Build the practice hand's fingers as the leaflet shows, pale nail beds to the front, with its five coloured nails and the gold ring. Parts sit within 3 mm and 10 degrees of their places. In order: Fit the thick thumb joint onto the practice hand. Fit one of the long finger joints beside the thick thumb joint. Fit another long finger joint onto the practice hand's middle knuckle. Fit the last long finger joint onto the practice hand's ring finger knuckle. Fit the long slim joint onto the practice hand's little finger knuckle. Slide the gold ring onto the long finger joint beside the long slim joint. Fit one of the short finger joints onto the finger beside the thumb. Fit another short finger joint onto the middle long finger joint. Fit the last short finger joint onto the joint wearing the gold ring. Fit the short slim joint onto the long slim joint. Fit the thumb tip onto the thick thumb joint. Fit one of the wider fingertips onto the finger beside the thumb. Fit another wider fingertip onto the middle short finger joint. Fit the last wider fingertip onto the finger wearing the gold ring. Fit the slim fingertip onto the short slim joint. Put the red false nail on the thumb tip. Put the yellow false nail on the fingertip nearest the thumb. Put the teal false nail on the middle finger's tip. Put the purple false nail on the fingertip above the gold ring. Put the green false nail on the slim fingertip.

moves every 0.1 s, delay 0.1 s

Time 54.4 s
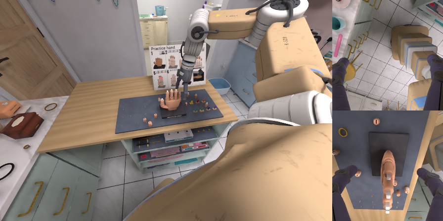C549 R518595369486599497518500402095t500443646i500554646e572515343 L396549235500600500576500565126t500575646i500426647e399481181 E460548

R509502506500504500500t500507499i500488495
R511504507500504500500t500508500i500487489
R511505508500504500500t500508500i500487486
R509505508500504500500t500508497i500489490
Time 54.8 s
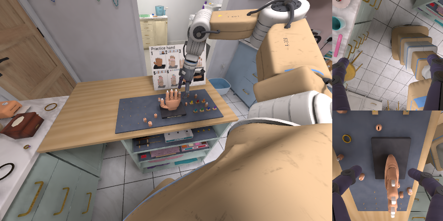C549 R521597372486599498514499401069t500451646i500537639e574517342 L396549235500600500576500565126t500575646i500426647e399481180 E460548

R508506509501505500500t500508493i500490494
R508507510501506500500t500508490i500491498
R508508511500506500500t500512487i500494499
R507508511500506500500t500510491
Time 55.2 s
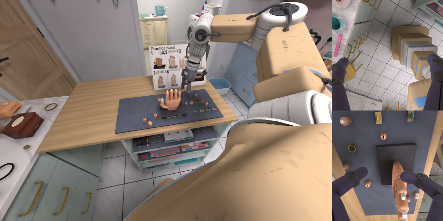C549 R525600377486599499506500400045t500463638i500524631e574519343 L396549235500600500576500565126t500575646i500426647e399481181 E460548

R506508512501506500500t500508495
R505509512501506500500t500505498i500499500
R504508512501506500500t500505499
R502509512501507500500t500505500
